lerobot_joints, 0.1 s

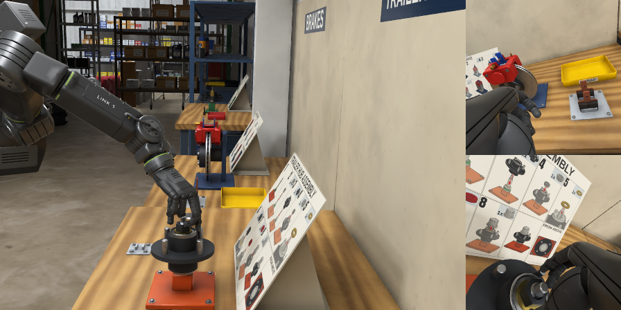R joints 28 129 -61 113 70 -41 84, 287 -635 1001, 1 0 -100, 40 -92 0, 47, tips 12 6 106, 17 76 107, 4 55 98, -8 34 51, -18 34 45. L joints 63 79 -54 101 95 -60 20, 520 360 1043, -2 -35 -94, -100 8 -1, 37, tips 12 -5 95, 13 -73 96, 5 -36 62, -9 -34 55, -18 -33 49. Torso joints 710. Base. Camera -177 -1560 1368, 52 83 -21, 85 -53 2
{"right_j1.pos": 28.0, "right_j2.pos": 128.9, "right_j3.pos": -60.7, "right_j4.pos": 112.8, "right_j5.pos": 70.0, "right_j6.pos": -41.2, "right_j7.pos": 84.4, "right_grip.pos": 59, "right_thumb_x.pos": 12.0, "right_thumb_y.pos": 5.8, "right_thumb_z.pos": 106.3, "right_index_x.pos": 16.6, "right_index_y.pos": 76.5, "right_index_z.pos": 107.2, "right_middle_x.pos": 4.1, "right_middle_y.pos": 54.8, "right_middle_z.pos": 97.8, "right_ring_x.pos": -8.2, "right_ring_y.pos": 33.6, "right_ring_z.pos": 50.6, "right_little_x.pos": -17.9, "right_little_y.pos": 33.9, "right_little_z.pos": 45.1, "left_j1.pos": 63.5, "left_j2.pos": 79.5, "left_j3.pos": -53.7, "left_j4.pos": 100.6, "left_j5.pos": 94.8, "left_j6.pos": -59.5, "left_j7.pos": 20.0, "left_grip.pos": 46, "left_thumb_x.pos": 12.4, "left_thumb_y.pos": -4.9, "left_thumb_z.pos": 95.3, "left_index_x.pos": 13.0, "left_index_y.pos": -73.4, "left_index_z.pos": 96.2, "left_middle_x.pos": 5.3, "left_middle_y.pos": -36.3, "left_middle_z.pos": 62.1, "left_ring_x.pos": -8.5, "left_ring_y.pos": -33.6, "left_ring_z.pos": 55.4, "left_little_x.pos": -18.2, "left_little_y.pos": -33.5, "left_little_z.pos": 49.4, "t1.pos": 709.6, "forward.pos": 0.0, "left.pos": 0.0, "turn_left.pos": 0.0}

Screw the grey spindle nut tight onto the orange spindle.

{"right_j1.pos": 27.7, "right_j2.pos": 128.5, "right_j3.pos": -60.6, "right_j4.pos": 112.6, "right_j5.pos": 70.4, "right_j6.pos": -41.7, "right_j7.pos": 84.4, "right_grip.pos": 99, "right_thumb_x.pos": 12.4, "right_thumb_y.pos": -9.7, "right_thumb_z.pos": 103.6, "right_index_x.pos": 19.5, "right_index_y.pos": 88.3, "right_index_z.pos": 104.7, "right_middle_x.pos": 5.2, "right_middle_y.pos": 85.4, "right_middle_z.pos": 105.2, "right_ring_x.pos": -8.3, "right_ring_y.pos": 33.3, "right_ring_z.pos": 53.5, "right_little_x.pos": -17.4, "right_little_y.pos": 32.7, "right_little_z.pos": 49.2, "left_j1.pos": 63.5, "left_j2.pos": 79.5, "left_j3.pos": -53.7, "left_j4.pos": 100.7, "left_j5.pos": 94.8, "left_j6.pos": -59.6, "left_j7.pos": 20.1, "left_grip.pos": 46, "left_thumb_x.pos": 12.4, "left_thumb_y.pos": -4.8, "left_thumb_z.pos": 95.3, "left_index_x.pos": 13.1, "left_index_y.pos": -73.4, "left_index_z.pos": 96.3, "left_middle_x.pos": 5.3, "left_middle_y.pos": -36.4, "left_middle_z.pos": 61.5, "left_ring_x.pos": -8.6, "left_ring_y.pos": -33.7, "left_ring_z.pos": 55.4, "left_little_x.pos": -18.0, "left_little_y.pos": -33.4, "left_little_z.pos": 49.5, "t1.pos": 709.2, "forward.pos": 0.1, "left.pos": 0.0, "turn_left.pos": 0.0}
